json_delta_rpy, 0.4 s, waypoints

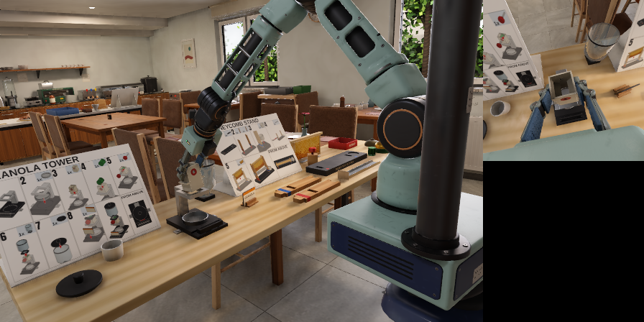R 650 173 187, 64 2 -77, 15 -98 10, 49. Base. Camera -300 616 490, 80 -54 -26, -57 -82 -6

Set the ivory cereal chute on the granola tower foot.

{"arm": {"position": {"x": 3.9, "y": 6.0, "z": -3.6}, "grip": 0.25}}
